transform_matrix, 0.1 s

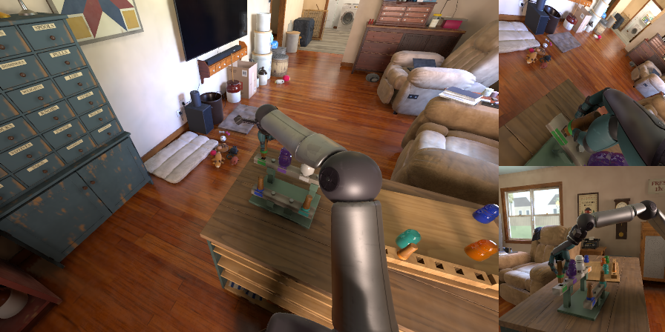R 656 410 214, 0 0 -100, 97 26 0, 17, tips 15 32 123, 23 63 125, 6 66 125, -10 43 56, -22 42 51. Base. Camera 18 190 735, 66 30 -69, 41 -91 0
matrix: -0.255 0.967 -0.003 0.656 0.967 0.255 -0.001 0.410 0.000 -0.004 -1.000 0.214; gripper: 0.017; thumb: 0.015 0.032 0.123; index: 0.023 0.063 0.125; middle: 0.006 0.066 0.125; ring: -0.010 0.043 0.056; little: -0.022 0.042 0.051
base: 0.000 0.000 0.000

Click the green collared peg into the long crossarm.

matrix: -0.247 0.969 -0.005 0.655 0.969 0.247 -0.002 0.408 -0.001 -0.005 -1.000 0.215; gripper: 0.002; thumb: 0.017 0.055 0.115; index: 0.022 0.053 0.122; middle: 0.006 0.053 0.119
